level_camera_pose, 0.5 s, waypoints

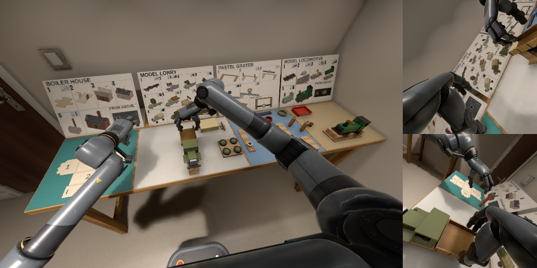R -59 476 472, 0 100 0, -100 0 1, 54, tips 17 11 124, 27 81 125, 6 82 124, -13 40 66. L -308 463 427, -20 83 52, -26 46 -85, 73, tips 17 -2 123, 28 -92 125, 6 -92 125, -13 -40 67. Base. Camera 608, 0 74 67, 100 0 0
R485619368500600500400500501054t500500500i500500500m500500500r500500500 L423616357480583552474546415073t500500500i500500500m500500500r500500500 B500500500

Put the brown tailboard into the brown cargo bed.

R492619373500600499407500537030t500510500i498487500m500487500 L443621374471579554486552416074t499501500
